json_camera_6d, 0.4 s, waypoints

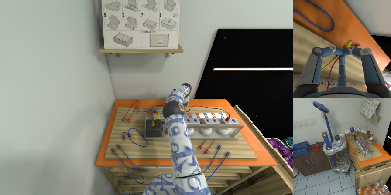R 304 48 1011, 16 43 89, 97 -23 -6, 0, tips 0 -6 135, 5 4 135, -8 4 134. Base. Head 0 40. Camera 1603, 0 -76 -64
{"arm": {"position": [0.304, 0.048, 1.011], "rotation": [-0.179, -0.870, 0.459, 0.970, -0.233, -0.063], "gripper": 0.000, "thumb": [0.000, -0.006, 0.135], "index": [0.005, 0.004, 0.135], "middle": [-0.008, 0.004, 0.134]}, "base": [0.000, 0.000, 0.000], "head": [0.002, 0.700]}

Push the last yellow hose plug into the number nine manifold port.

{"arm": {"position": [0.279, -0.033, 0.879], "rotation": [-0.298, -0.799, 0.523, 0.939, -0.344, 0.010], "gripper": 0.000, "thumb": [0.000, 0.004, 0.127], "index": [-0.007, -0.004, 0.124], "middle": [0.005, -0.003, 0.125]}, "base": [0.000, 0.000, 0.000], "head": [0.002, 0.701]}
